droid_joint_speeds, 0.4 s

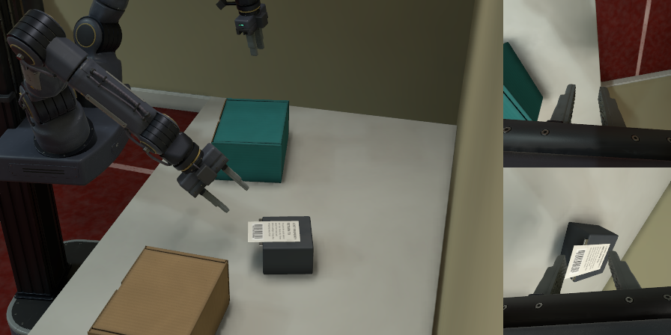R joints 51 28 26 101 6 11 15, 551 -416 140, 68 9 -73, 62 46 63, 55. L joints -17 27 -19 89 -21 58 -12, 524 264 212, 15 12 -98, 36 92 16, 30. Torso joints 492. Base. Camera 776 -1742 1046, -12 84 -53, 99 13 -2

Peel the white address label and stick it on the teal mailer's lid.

[0.53, 0.27, 0.45, -0.17, 0.43, -0.04, 0.09, 0.50, 0.00, 0.00, 0.00, 0.00, 0.00, 0.00, 0.00, 0.73, 0.000, 0.000, 0.000, 0.000]
